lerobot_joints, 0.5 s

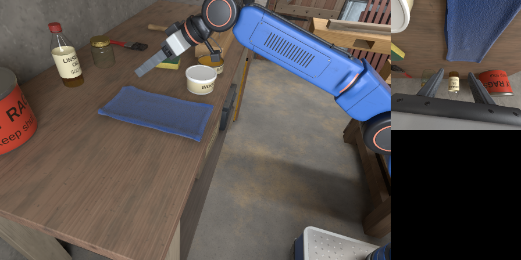R joints -87 39 33 7 60 1, 306 983 1023, -6 75 -66, -99 3 12, 69. Camera -265 672 1371, 71 18 -68, 30 -95 5
{"j1.pos": -86.6, "j2.pos": 39.4, "j3.pos": 32.7, "j4.pos": 6.6, "j5.pos": 59.7, "j6.pos": 0.6, "grip.pos": 54}

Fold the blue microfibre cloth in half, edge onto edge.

{"j1.pos": -86.8, "j2.pos": 33.1, "j3.pos": 40.9, "j4.pos": 6.5, "j5.pos": 58.0, "j6.pos": 0.5, "grip.pos": 54}
